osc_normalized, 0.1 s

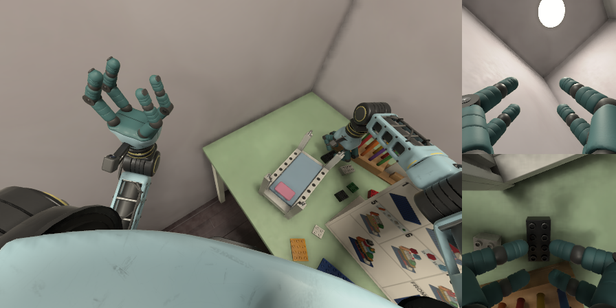R 581 -296 44, 0 0 -100, 75 66 0, 19, tips 19 -18 109, 19 17 109, -19 18 109, -19 -18 109. L 294 214 490, 14 -27 95, -2 -96 -27, 46, tips 19 31 131, 19 -31 131, -19 -31 131, -19 31 131. Base. Head 14 59. Camera 117 16 656, 50 13 -86, 25 -97 0

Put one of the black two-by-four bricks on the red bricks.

[0.000, 0.001, -0.006, 0.000, 0.000, 0.000, 0.66, 0.000, 0.000, 0.000, 0.000, 0.000, 0.000, 0.000, 0.000, 0.000, 0.000, 0.000, 0.000, 0.000, 0.000, 0.000, 0.000, 0.000, 0.000, 0.17, 0.000, 0.000, 0.000, 0.000, 0.000, 0.000, 0.000, 0.000, 0.000, 0.000, 0.000, 0.000, 0.000, 0.000, 0.000, 0.000, 0.000]
